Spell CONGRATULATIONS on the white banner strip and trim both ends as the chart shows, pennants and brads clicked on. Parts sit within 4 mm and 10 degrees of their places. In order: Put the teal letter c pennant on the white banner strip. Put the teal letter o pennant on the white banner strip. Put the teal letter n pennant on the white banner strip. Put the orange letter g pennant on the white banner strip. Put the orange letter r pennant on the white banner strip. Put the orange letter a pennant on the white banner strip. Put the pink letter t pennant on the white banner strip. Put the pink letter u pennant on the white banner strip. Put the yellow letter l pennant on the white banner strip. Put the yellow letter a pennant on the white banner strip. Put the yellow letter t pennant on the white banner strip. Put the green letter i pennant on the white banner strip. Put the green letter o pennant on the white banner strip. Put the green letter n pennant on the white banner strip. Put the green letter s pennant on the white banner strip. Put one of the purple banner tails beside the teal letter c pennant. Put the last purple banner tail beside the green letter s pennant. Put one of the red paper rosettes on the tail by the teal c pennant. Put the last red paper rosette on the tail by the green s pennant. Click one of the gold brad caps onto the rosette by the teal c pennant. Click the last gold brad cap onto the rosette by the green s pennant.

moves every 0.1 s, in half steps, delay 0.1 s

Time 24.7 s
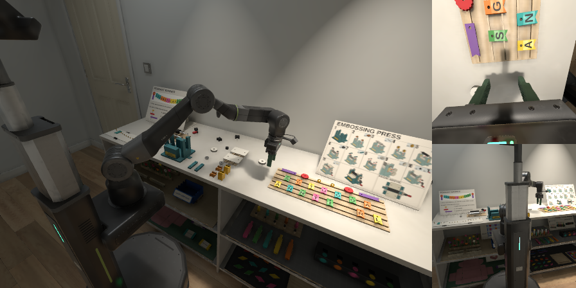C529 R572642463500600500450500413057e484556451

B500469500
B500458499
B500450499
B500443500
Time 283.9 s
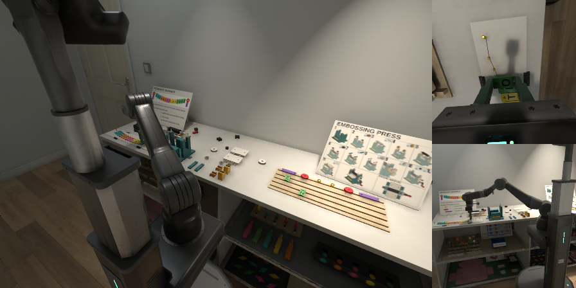C529 R383657540499600500449500414045e418566460

R499516498
R501520498
R501522498
R501522498
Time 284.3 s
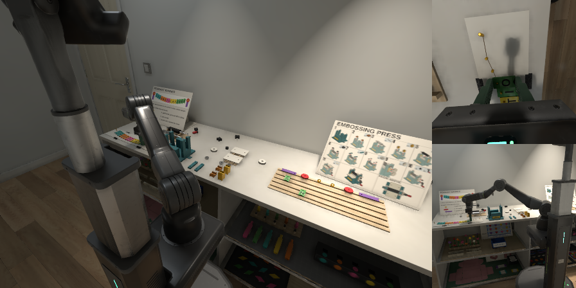C529 R382661541499600500449500414045e417569461

R501522498
R501512498
R501500498
R501496498
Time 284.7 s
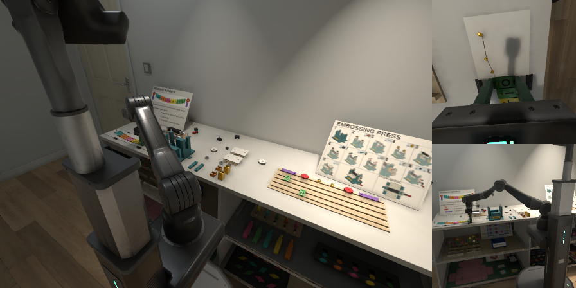C529 R382662541500600500448500414045e417570461

R501494498
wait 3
R501496498
R501498498500500500512
hold
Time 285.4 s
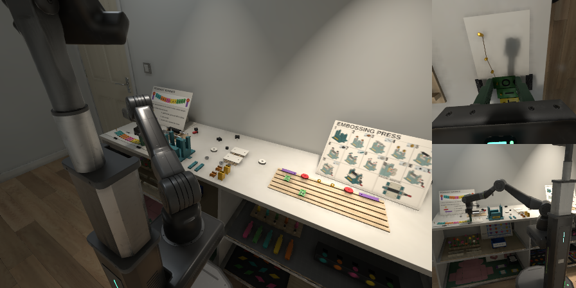C529 R382662541500600500449500414045e417569461

hold
hold
hold
hold
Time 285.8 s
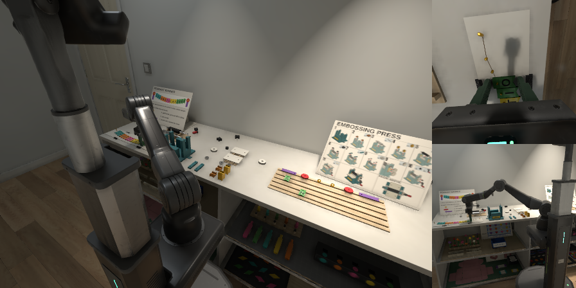C529 R382662541500600500448499414057e417569461

R502496499
R505482497
R510462492
R527440484
R544424477
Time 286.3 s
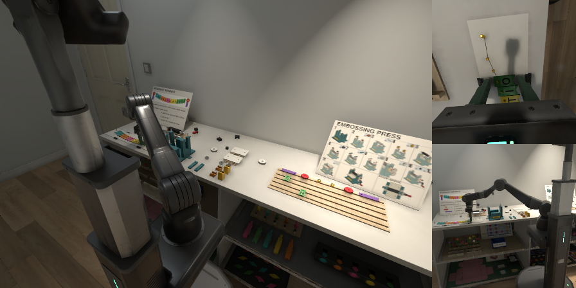C529 R383658540500600500449499414057e418567460

R556416469
R563418465
R568420462
R568420462
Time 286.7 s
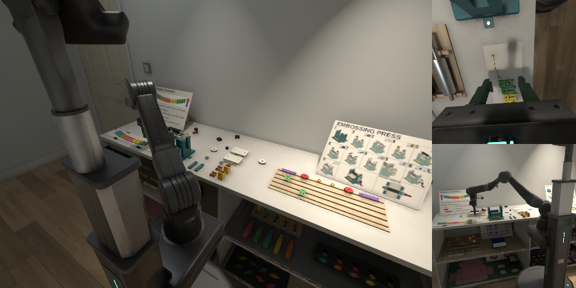C529 R395641534499600500449500414057e427550453

R572424461
R575432458
R582444456
R589458454
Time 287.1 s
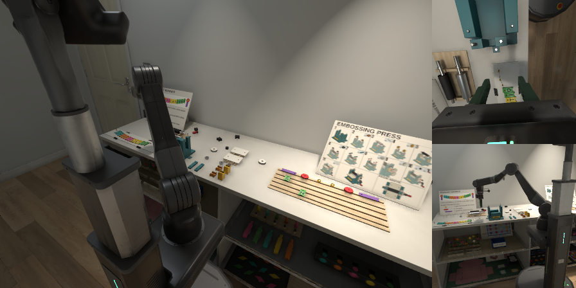C529 R410625526499600500448500414057e438535442

R594474451
R595486449
R597494447
R599498448500502500500
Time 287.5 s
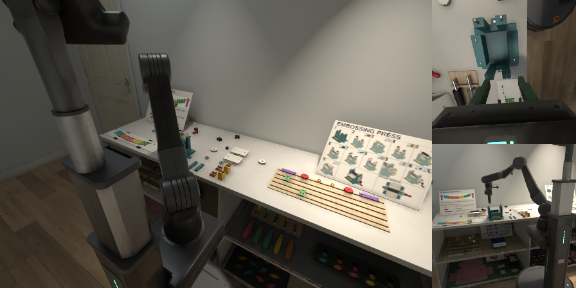C529 R430619516499600500449500414057e449525432

R597498447
R597500447
R597502447
R596504449
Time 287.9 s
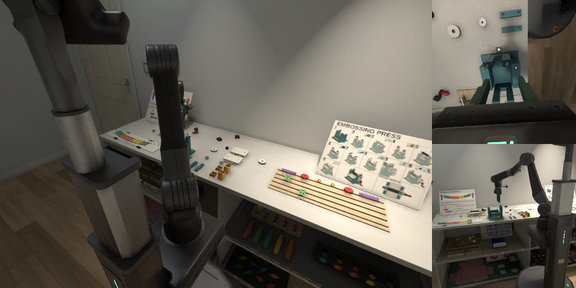C529 R452619504499600500448499415057e459518422

R596508449
R597512447
R597516447501502498500
R596518449
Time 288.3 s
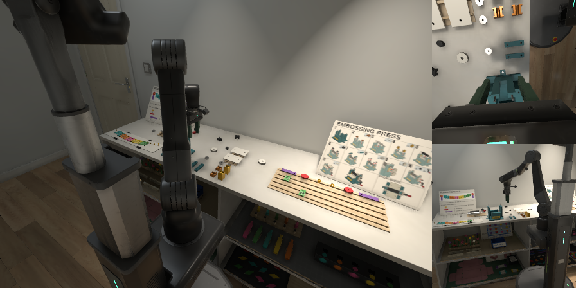C529 R473621494499600500448499415057e467515414

R594522451
R594522451
R595522449
R595522449
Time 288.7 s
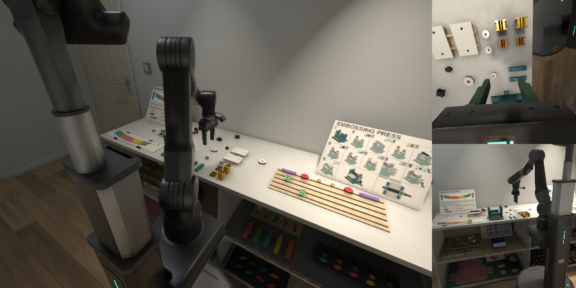C529 R493625483499600501447500415057e473513410

R595522449
R594522451
R596522451499502498500
R596524451
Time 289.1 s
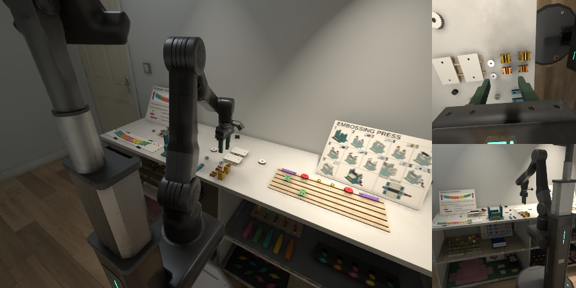C529 R514630472499600501447500415057e480513409

R594524451
R594522451
R596522451
R596522451
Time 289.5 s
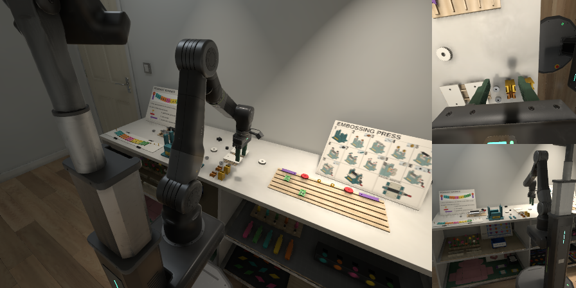C529 R535636461499600500446500416057e488515411

R594522451
R594522451
R596524451
R596524451
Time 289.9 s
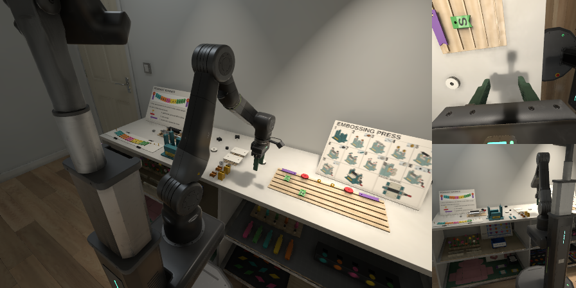C529 R556641450499600500446500416057e500518412

R594522451
R594522451
R594522451
R594522451
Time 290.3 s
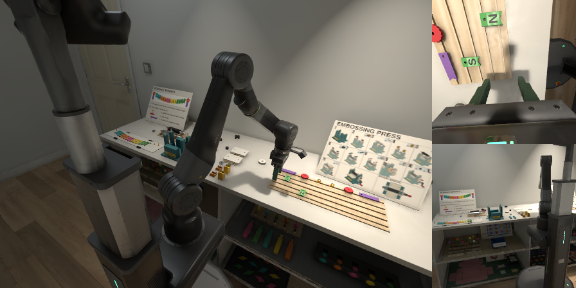C529 R576646439499600500446500416057e515524413

R591520454
R582520458
R563514467
R542508476
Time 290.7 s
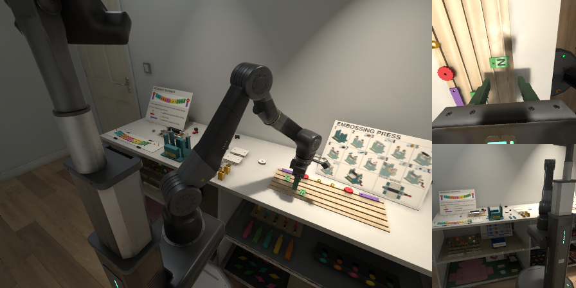C529 R596651429499600500446500416057e529531411

R520502489
hold
R498498499
hold
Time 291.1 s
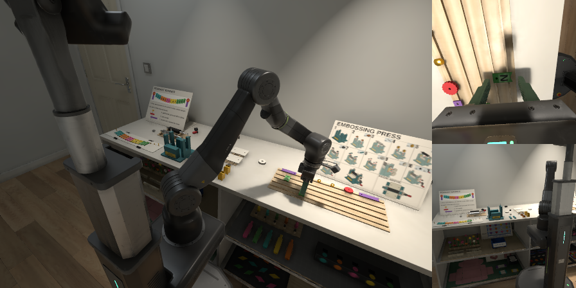C529 R602652426499600500446500416057e533534411

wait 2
R496498501
R494498500
R494498500
hold
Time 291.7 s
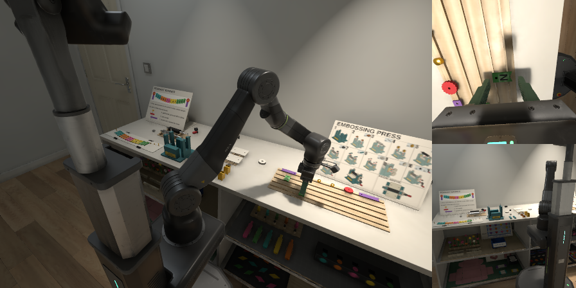C529 R602652426500600500446500416057e533534411

hold
R499514502500502500500
R501526504
R501530504
R499526502
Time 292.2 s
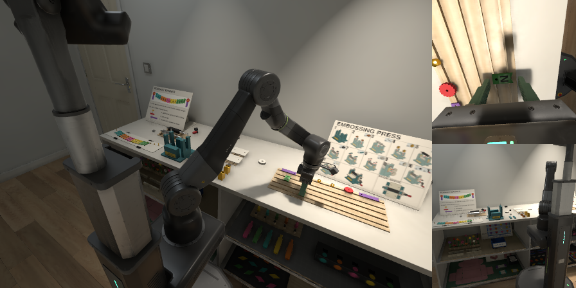C529 R602656427499600500446500416057e535535412

R496516499
hold
hold
R498498499500500500460
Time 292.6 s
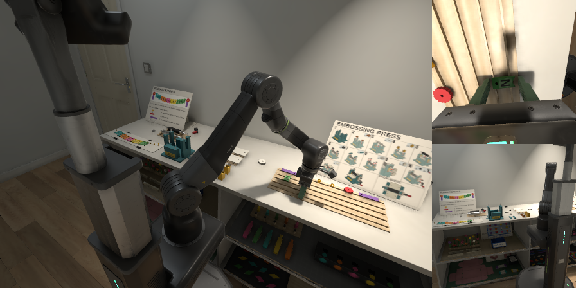C529 R602659427499600500446500416057e536537413

R498498499500500500460
R498498499500500500460
hold
R498498499501500498460
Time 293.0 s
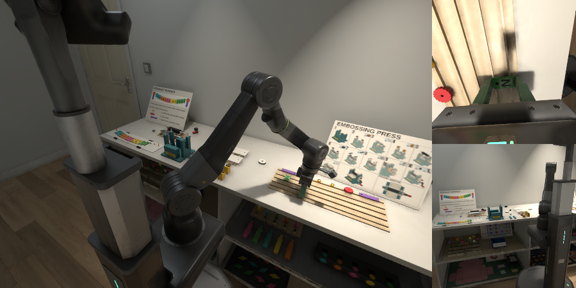C529 R602659427499600500446500416045e536537413

R498498499501500498490
R496494499500500500490
R498482499500500500490
R498470499
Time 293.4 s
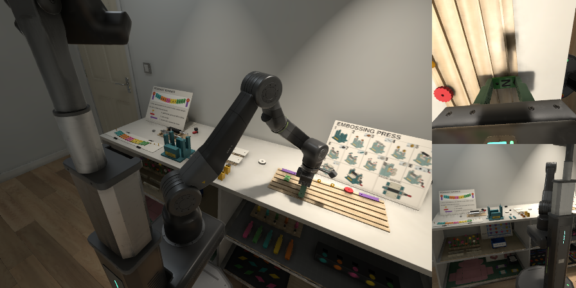C529 R602659427500600500446500416045e536537413

R498464499
R498468499
R498480499
hold
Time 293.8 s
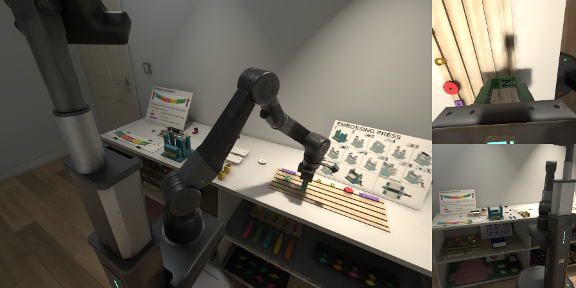C529 R602652427500600500446500416045e533534411

hold
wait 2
R482492512
R466488526
R445482543498500499500
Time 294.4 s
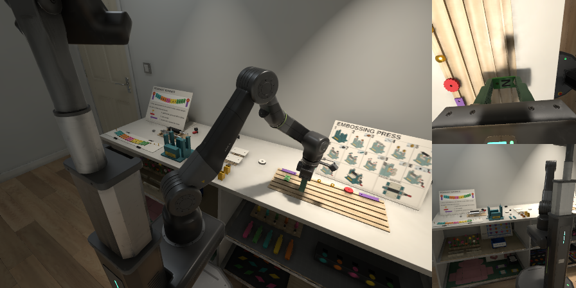C529 R600651429500600500446500416045e532533411

R429478556
R419476563
R416476565
R414476566
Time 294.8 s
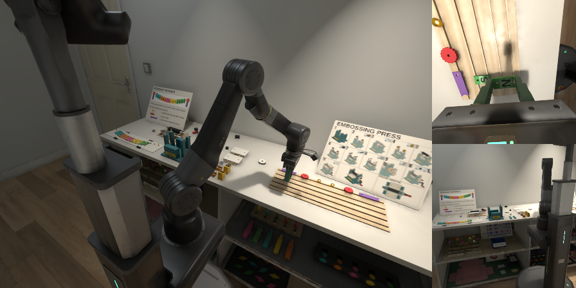C529 R585647441500600499445499416045e522528415

R413476568
R413476568
R413478568
R416480566
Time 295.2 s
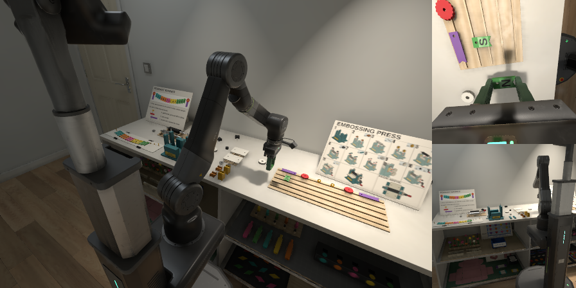C529 R566642456500600499445499416045e509523418

R416480566501498502500
R413480568
R413480568
R413482568
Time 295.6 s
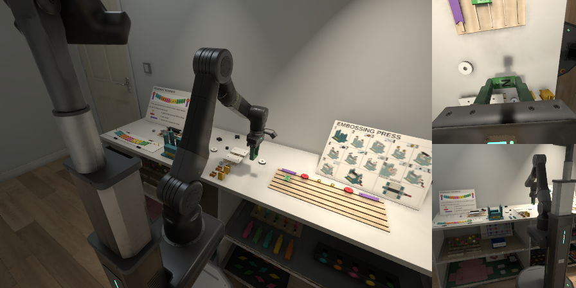C529 R548638471500600499446499416045e498521421

R416482566
R416480566
R415480568
R415482568502498501500
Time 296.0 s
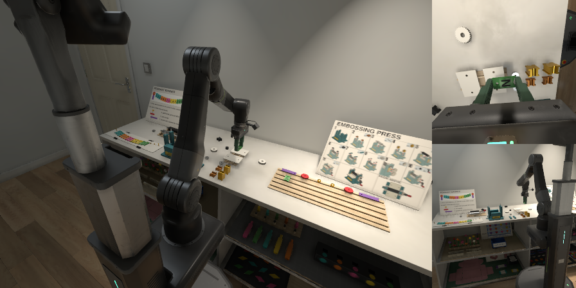C529 R529634486500600499446499416045e489520424

R414482566
R414482566
R416482566
R416482566
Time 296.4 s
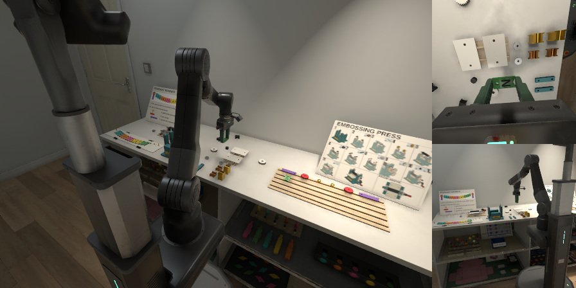C529 R511630502500600500447500415045e481521429

R416480566
R414482564
R414482564
R414482564500498500500
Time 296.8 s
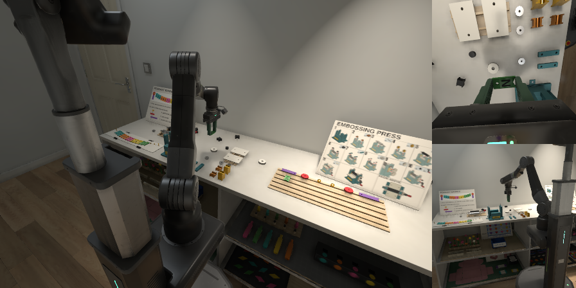C529 R492627516500600499447500415045e474524436

R413482563
R411484561
R412484559
R412484559
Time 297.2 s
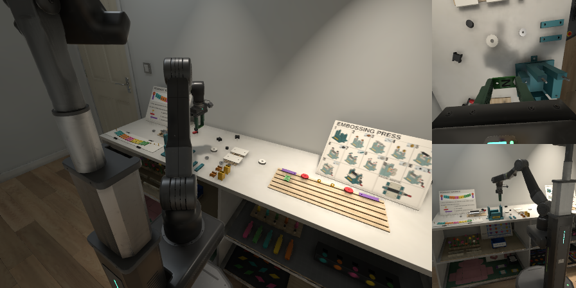C529 R472623531500600499448499415045e466530444

R410484557501498502500
R409486554
R406486549
R403488538
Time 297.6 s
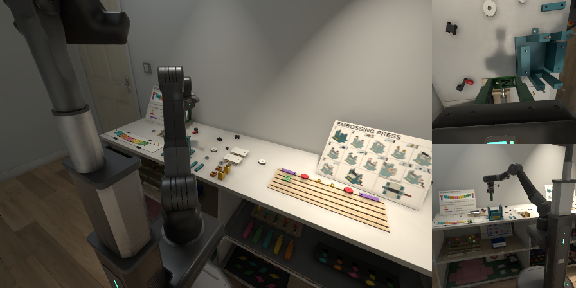C529 R452620544500600499448499414045e457538453

R402490525
R414498512
R425510503
R425530494
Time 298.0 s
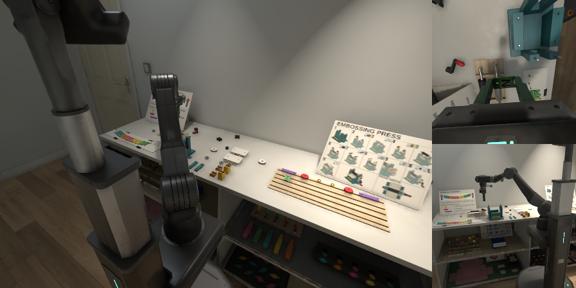C529 R432619549500600499448499414045e446546458

R418550490
R417564484
R419568478
R422570475
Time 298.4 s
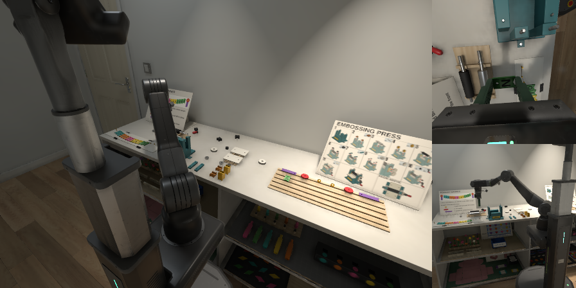C529 R414631547500600499448499414045e437551459

R424570473
R429570471
R434564470
R449548476
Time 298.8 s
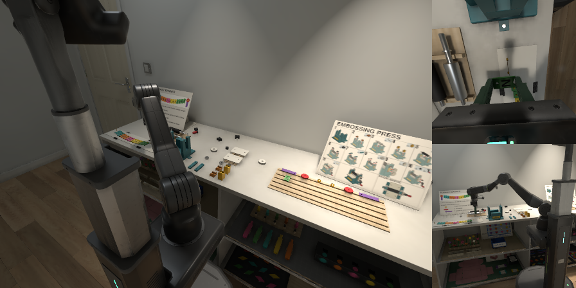C529 R398647541500600499448499414045e428556459

R465530482
R484516490
hold
hold
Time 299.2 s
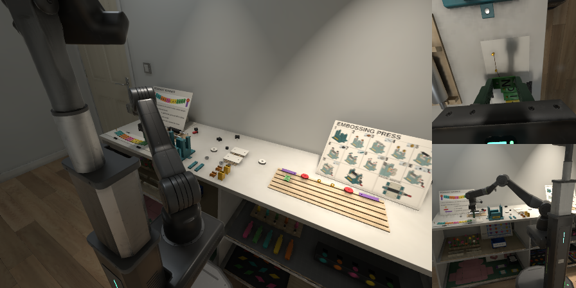C529 R391654538500600500448499414045e423560458

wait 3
R503496497
hold
R503498497
hold
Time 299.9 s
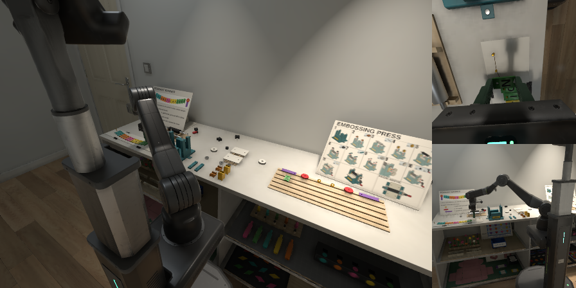C529 R392653538499600500448499414045e423559458

hold
R494504500
R485512502501500498500
R485520500
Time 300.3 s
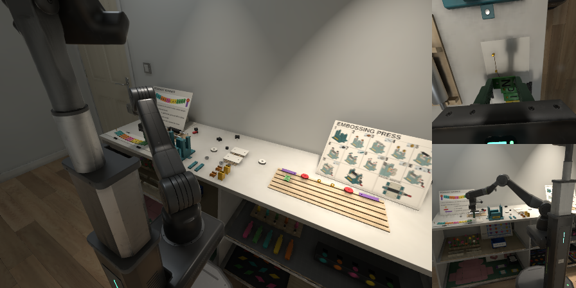C529 R391654538499600500448499414045e423560458

R490520499
R496518499
R501516498
R501520498
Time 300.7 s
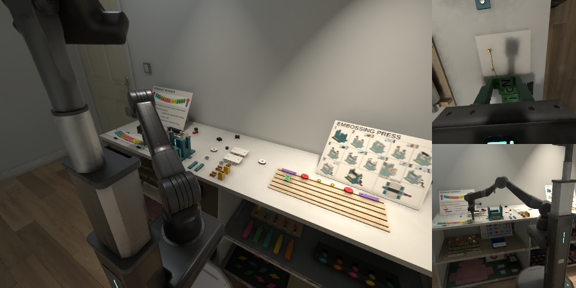C529 R389658539501600500448500414045e420563459

R501522498
R501524498
R502522499
R502512499500498500500
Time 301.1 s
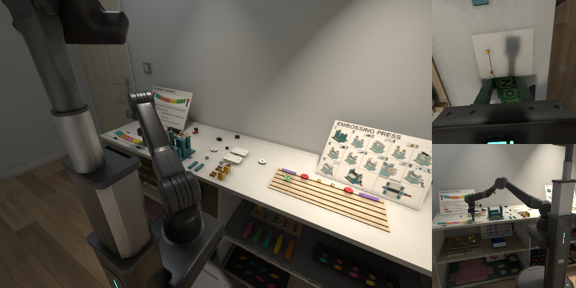C529 R389662539500600500448500414045e420565460

R502500499
R502496499
R502494499
hold
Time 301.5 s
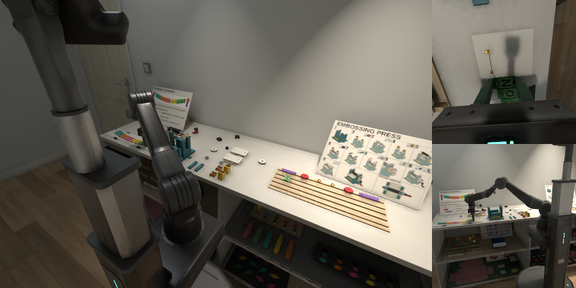C529 R389662539500600500449500414045e420565460

hold
hold
R501496498
R501498498500500500512
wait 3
